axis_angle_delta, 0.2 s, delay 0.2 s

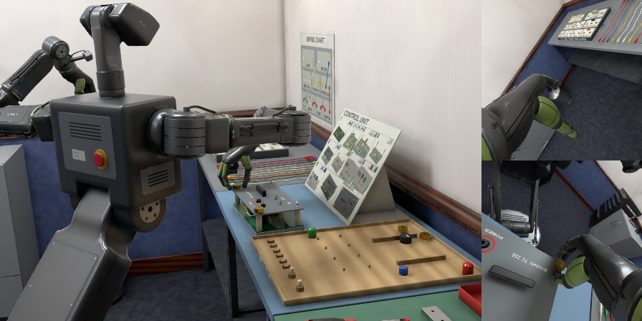R 447 -19 81, 0 0 -100, -77 64 0, 33, tips 15 23 124, 23 71 125, 7 71 125, -10 40 66, -21 39 60. L 300 502 320, -1 0 -100, -94 -35 1, 96, tips 15 12 123, 21 -106 124, 4 -106 125, -13 -107 122, -28 -104 102. Base. Camera -821 -1066 579, 75 61 -25, 62 -78 -5

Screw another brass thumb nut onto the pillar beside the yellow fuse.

right position: 0.1 0.0 0.2; rotation: -0.01 -0.01 1.00 15.6; gripper: 3.3; thumb: 0.0 0.0 0.0; index: 0.0 0.0 0.0; ring: 0.0 0.0 -0.1; little: 0.0 0.0 0.0
left position: 0.0 -0.1 0.0; rotation: 0.13 -0.98 -0.17 0.1
base: 0.0 0.0 0.0
